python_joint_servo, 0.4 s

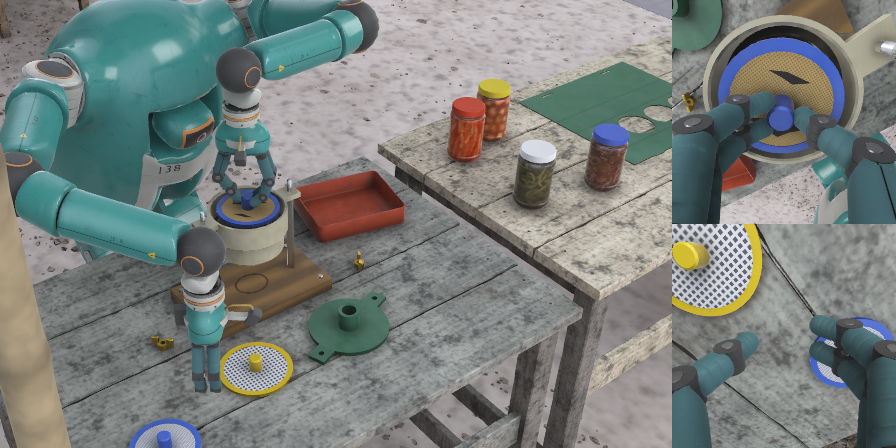R joints 105 68 -83 77 98 -80 76, 599 -311 78, 0 0 -100, 72 -70 0, 39, tips 0 -29 145, 12 28 146, -12 28 147. L joints 128 29 -73 89 105 -94 132, 430 -85 223, 0 0 -100, -72 -69 0, 13, tips 0 15 146, 12 -15 147, -12 -15 147. Torso joints 397. Base. Camera 1465 -918 1110, -57 58 -58, 71 71 1
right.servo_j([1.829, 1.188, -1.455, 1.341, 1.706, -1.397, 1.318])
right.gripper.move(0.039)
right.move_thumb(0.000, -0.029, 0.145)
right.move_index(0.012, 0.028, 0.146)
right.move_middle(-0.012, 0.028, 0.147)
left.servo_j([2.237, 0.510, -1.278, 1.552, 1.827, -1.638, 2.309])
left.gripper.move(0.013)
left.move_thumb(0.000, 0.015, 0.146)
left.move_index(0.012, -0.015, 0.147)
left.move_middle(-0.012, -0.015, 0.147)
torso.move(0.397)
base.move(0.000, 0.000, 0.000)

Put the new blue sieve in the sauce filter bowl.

right.servo_j([1.766, 1.237, -1.422, 1.120, 1.725, -1.411, 1.040])
left.servo_j([2.289, 0.511, -1.242, 1.502, 1.872, -1.697, 2.289])
left.gripper.move(0.000)
left.move_thumb(0.000, 0.009, 0.144)
left.move_index(0.012, -0.010, 0.145)
left.move_middle(-0.012, -0.011, 0.145)
